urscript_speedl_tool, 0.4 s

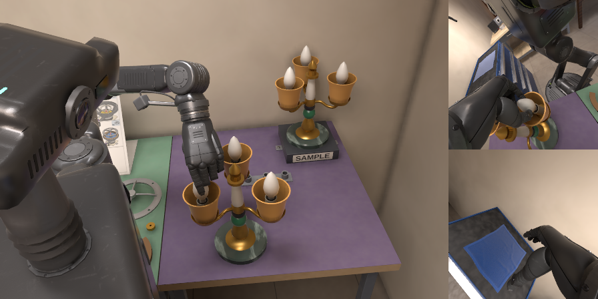R 307 300 -105, 0 100 0, 93 0 37, 96, tips 15 -12 123, 21 106 124, 4 106 125, -13 107 122, -28 104 102. L -96 546 573, 0 100 1, -19 -1 98, 14, tips 17 -28 124, 15 -68 125, 6 -45 69, -10 -42 62, -21 -41 55. Base. Camera 811, -5 62 78, 100 8 0

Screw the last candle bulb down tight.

speedl(in_tool([0.000, -0.001, 0.000, 0.00, 0.00, 0.00]), a=5) # right
rq_move(0) # right
set_thumb([0.000, 0.000, 0.000]) # right
set_index([0.000, 0.000, 0.000]) # right
set_middle([0.000, 0.000, 0.000]) # right
set_ring([0.000, 0.000, 0.000]) # right
set_little([0.000, 0.000, 0.000]) # right
speedl(in_tool([0.000, 0.000, 0.000, 0.00, 0.00, 0.00]), a=5) # left
rq_move(255) # left
set_thumb([-0.016, -0.009, 0.001]) # left
set_index([0.018, 0.006, -0.003]) # left
set_middle([0.000, 0.000, 0.000]) # left
set_ring([0.000, 0.000, 0.000]) # left
set_little([0.000, 0.000, 0.000]) # left
set_base([0.000, 0.000, 0.000])
